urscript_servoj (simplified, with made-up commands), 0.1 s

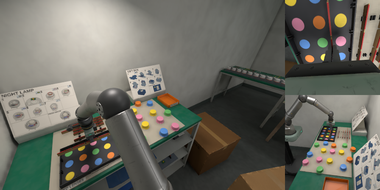R joints -5 37 11 92 -7 50 -72, 589 129 83, 1 2 -100, 100 0 1, 2. Torso joints 473. Base. Camera 9 103 708, 73 -45 -52, -52 -85 0
servoj([-0.0815, 0.6529, 0.1973, 1.6119, -0.1264, 0.8764, -1.2512])
rq_move(250)
set_torso([0.473])
set_base([0.000, 0.000, 0.0000])

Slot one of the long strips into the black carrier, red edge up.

servoj([-0.0929, 0.5645, 0.1843, 1.7675, -0.0792, 0.8107, -1.2666])
rq_move(255)
set_torso([0.472])
